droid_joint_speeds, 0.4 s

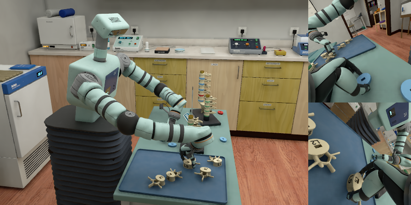R joints 72 50 -60 54 152 -113 -89, 562 -259 26, 12 13 -98, -74 68 0, 36, tips 12 6 104, 12 72 105, 6 37 62. L joints 57 29 -52 95 104 -77 11, 409 -38 12, -38 -8 -92, -21 98 0, 17, tips 14 -18 104, 13 -57 105, 5 -37 54. Torso joints 180. Base. Camera 665 -1331 724, -21 91 -36, 97 22 -1

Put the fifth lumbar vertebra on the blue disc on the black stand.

[0.00, 0.00, 0.00, 0.01, 0.00, 0.00, 0.00, 0.55, 0.000, 0.000, 0.000, 0.000, 0.000, 0.000, 0.000, 0.000, 0.000, 0.21, 0.19, 0.06, 0.32, -0.06, 0.03, 0.62, 0.97, -0.005, 0.023, 0.008, -0.003, -0.022, 0.006, 0.000, -0.003, -0.004, 0.000, 0.000, 0.000, 0.000]
